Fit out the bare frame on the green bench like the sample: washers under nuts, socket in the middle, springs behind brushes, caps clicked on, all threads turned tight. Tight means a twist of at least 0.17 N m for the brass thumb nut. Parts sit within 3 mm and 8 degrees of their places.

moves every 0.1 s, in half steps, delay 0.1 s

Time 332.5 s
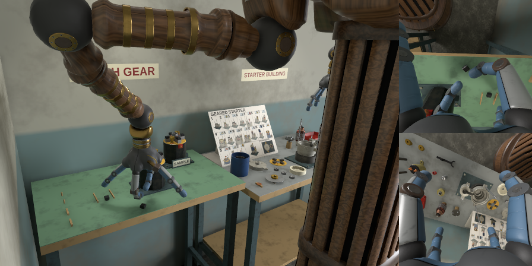C518 R677579618500600500402500483195t500390679i609500679m500609679r391500679e736546540 L458628465500600500483500401028t500524662i646500657m500476663r354500657e442492385

L501530498
L500544500
L498550499498500499500e500560500
L501544498e506566487
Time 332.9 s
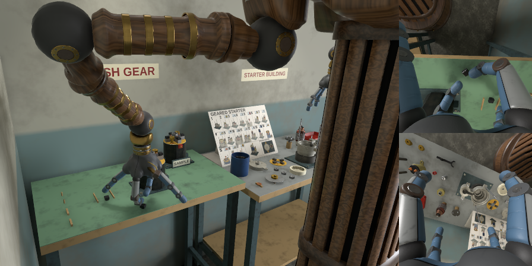C518 R677579618500600500402500483195t500390679i609500679m500609679r391500679e736546540 L458635465500600500483500401028t500524662i646500657m500476663r354500657e442498386

L501530498t500498500m500503500e509552484
Lt500495500m500505500e505524493
L501504498m500505500
Lt500495500m500505499
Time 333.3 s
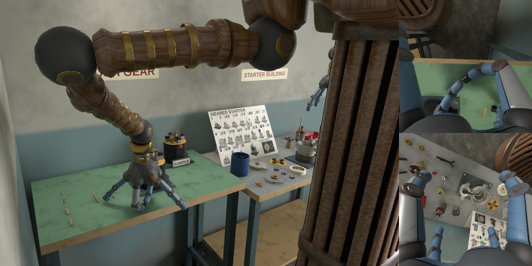C518 R677579618500600500402500483195t500390679i609500679m500609679r391500679e736546540 L458641465500600499483500401022t500521663i646500657m500479663r354500657e443508383

Lt500495500m500505499
Lt500495500m500505500
Lt500495500m500505500
Lt500500499i499500500m500501499
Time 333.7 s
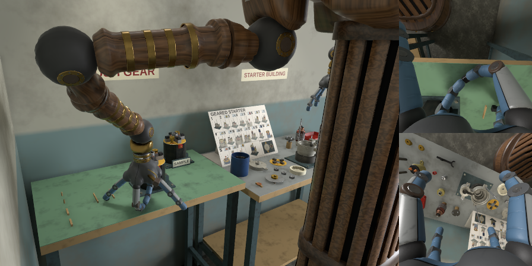C518 R677579618500600500402500483195t500390679i609500679m500609679r391500679e736546541 L458641465500600499483499401012t500516663i646500657m500484663r354500657e443508383

Lt500498497i496500503m500504496r504500504
Li493500506m500505495r508500506
Lt500497498i492500506m500505497
Lt500497499i492500506m500504498r508500506
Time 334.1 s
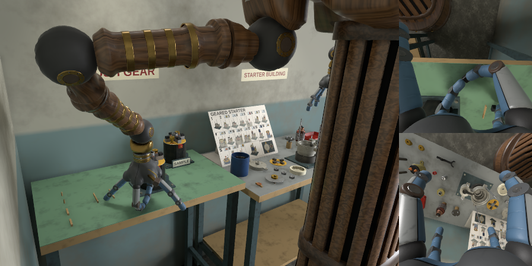C518 R677579618500600500402500483195t500390679i609500679m500609679r391500679e736546540 L458641465500600499483500401011t500516662i642500661m500485662r359500662e443508383

Li492500506r508500506
Li492500505r508500505
Li492500505r508500505
L501500498i492500505r508500505
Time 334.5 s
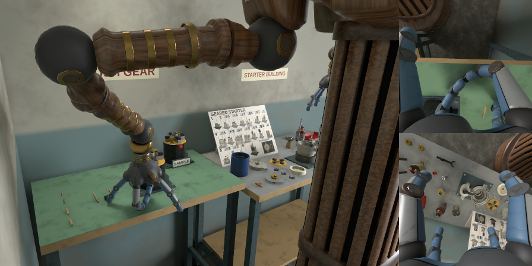C518 R677579618500600500402500483195t500390679i609500679m500609679r391500679e736546541 L458641465500600499483499401011t500515662i631500668m500485662r369500669e443508383

L501492498
L501478498i494500504r506500504
L500454500
L502434504500504500500t500497498i496500502m500505497r504500502
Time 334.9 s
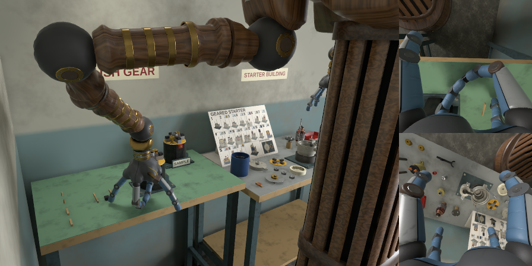C518 R677579618500600500402500483195t500390679i609500679m500609679r391500679e736546541 L458638465500600499483500401011t500515663i624500673m500485662r376500673e443507383

L504416519499522502500e490424525
L508404542499544502500
L512402561496558502500
L514406572496562502500
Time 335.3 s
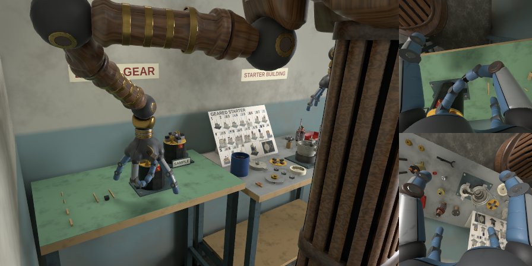C518 R677578618500600500402500483195t500390679i609500679m500609679r391500679e736546540 L459619472498600499462498408011t500515663i621500674m500485663r379500675e441491387

L516412583496564502500
L516424586493562503500e489438601
L516454583494552501500e490466600
L514488575497538501500e489496587
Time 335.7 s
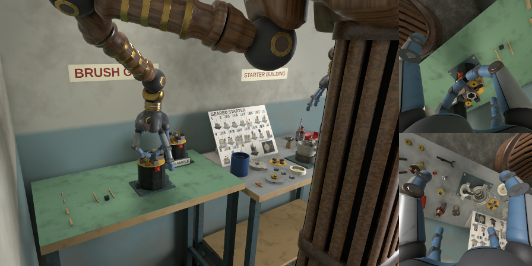C518 R677579618500600500402500483195t500390679i609500679m500609679r391500679e736546540 L462601490495600496424494435011t500515663i621500674m500485663r379500675e439475407

L508516544500520500500
L503530514500506500500
L499528497
L499516497
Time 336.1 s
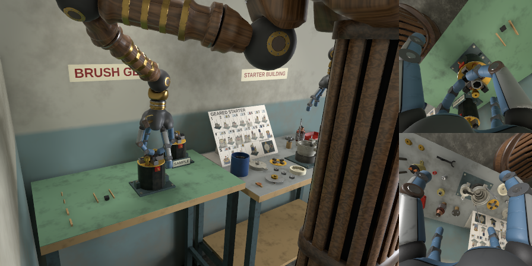C518 R677579618500600500402500483195t500390679i609500679m500609679r391500679e736546540 L464605499495600495416493446011t500515663i621500674m500485663r379500675e437477419

L499506497502500501500
hold
hold
hold
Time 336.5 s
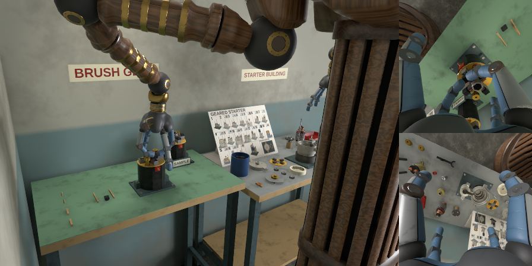C518 R677579618500600500402500483195t500390679i609500679m500609679r391500679e736546540 L464606499494600496416493446011t500515663i621500674m500485663r379500675e436479420

hold
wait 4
L501504496
L501508496
L501510496
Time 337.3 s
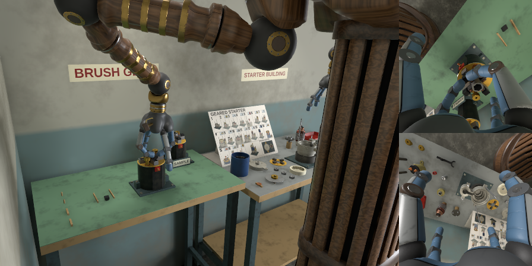C518 R677579618500600500402500483195t500390679i609500679m500609679r391500679e736546540 L464607498494600496416493446011t500515663i621500674m500485663r379500675e436479420

L501508496
L499504497
hold
hold
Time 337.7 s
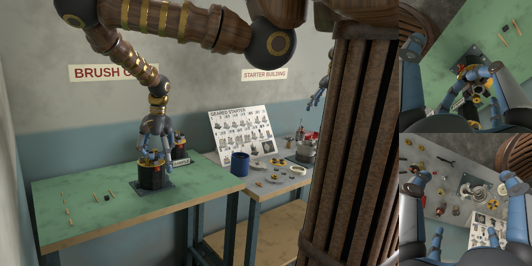C518 R677579618500600500402500483195t500390679i609500679m500609679r391500679e736546540 L464608498494600496416493446011t500515663i621500674m500485663r379500675e436480420

hold
Lt500498499m500502498
L501500498t500499500m500501500
Lt500501500m500499500
Lt500502500m500498500
hold
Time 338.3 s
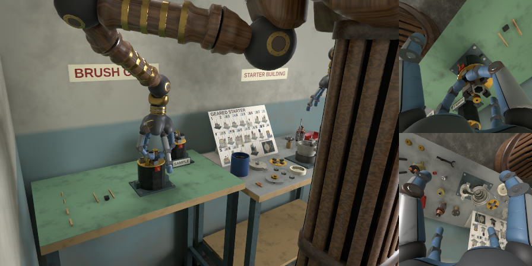C518 R677579618500600500402500483195t500390679i609500679m500609679r391500679e736546540 L464608498494600496416493446011t500515663i621500674m500485663r379500675e436481420

Li509500495r491500495
Li515500491r484500490
Li516500490r481500488
Li514500490r485500490
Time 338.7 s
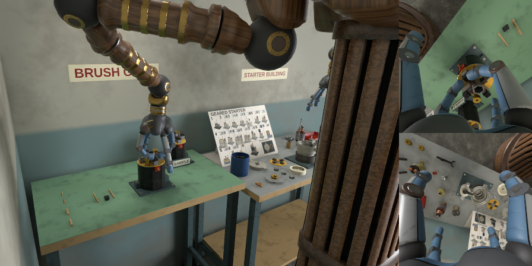C518 R677579618500600500402500483195t500390679i609500679m500609679r391500679e736546540 L464608498494600496416493446015t500517663i628500670m500483663r372500671e436481420

Li511500492r490500492
L501498498i508500494r495500495
Lr497500497
Li502500498r495500496
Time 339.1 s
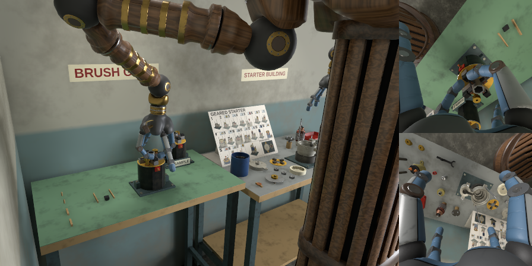C518 R677579618500600500402500483195t500390679i609500679m500609679r391500679e736546540 L464608498494600496416493446015t500517663i644500659m500483663r359500662e436481420

Lr495500496
Lr495500496
Li502500498
Li503500497
